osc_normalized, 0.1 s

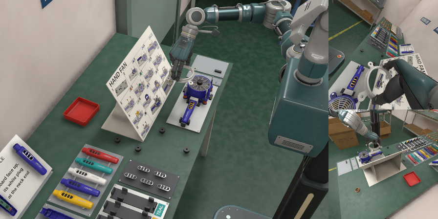R 483 -259 960, 0 1 -100, 15 99 1, 90, tips 15 -4 124, 24 101 125, 7 101 125, -10 44 56, -22 42 51. Base. Camera 184 906 1963, 21 -66 -72, -94 -35 5

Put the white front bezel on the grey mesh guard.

[-0.060, -0.103, -0.083, 0.001, 0.000, -0.035, -0.57, 0.000, 0.000, 0.000, 0.000, 0.000, 0.000, 0.000, 0.000, 0.000, 0.000, 0.000, 0.000, 0.000, 0.000, 0.000, 0.000, 0.000, 0.000]
